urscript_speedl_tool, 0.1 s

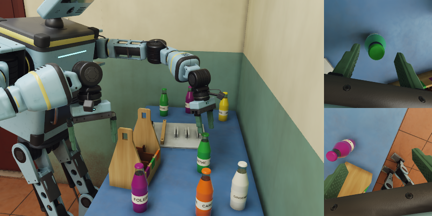R -200 403 771, 5 99 -11, -91 0 -42, 110. L 187 490 1072, 17 97 -18, -72 0 -69, 60. Base. Camera 697, 0 35 94, 100 -1 0

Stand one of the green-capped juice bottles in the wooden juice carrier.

speedl(in_tool([0.000, 0.000, 0.000, 0.00, 0.00, 0.00]), a=5) # right
rq_move(0) # right
speedl(in_tool([-0.029, -0.009, 0.094, 0.00, 0.00, 0.00]), a=5) # left
rq_move(117) # left
set_base([0.000, 0.000, 0.00])
